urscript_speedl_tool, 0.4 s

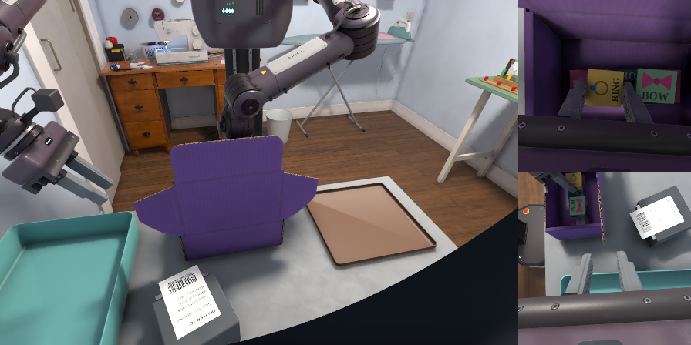R -269 311 356, 56 82 12, 21 0 -98, 30. L -33 483 491, 7 91 -40, -99 0 -17, 43. Base. Camera 1371, 1 60 80, 100 -1 0

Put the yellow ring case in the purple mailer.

speedl(in_tool([-0.001, -0.001, 0.000, 0.00, 0.00, 0.00]), a=5) # right
rq_move(185) # right
speedl(in_tool([-0.009, 0.003, 0.019, 0.01, -0.01, 0.00]), a=5) # left
rq_move(126) # left
set_base([0.000, 0.000, 0.000])
